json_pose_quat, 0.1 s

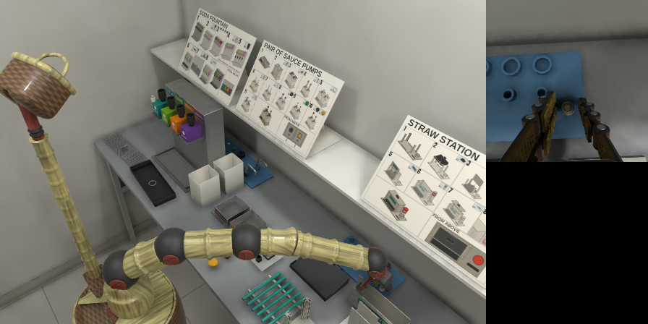R 790 -524 41, 45 -1 -90, -2 -100 0, 35. Base. Camera -139 -897 1398, 46 60 -65, 78 -62 -2
{"arm": {"position": [0.790, -0.524, 0.041], "rotation": [0.002, 0.973, -0.011, 0.229], "gripper": 0.035}, "base": [0.000, 0.000, 0.000]}

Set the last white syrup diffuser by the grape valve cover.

{"arm": {"position": [0.790, -0.525, 0.040], "gripper": 0.016}}
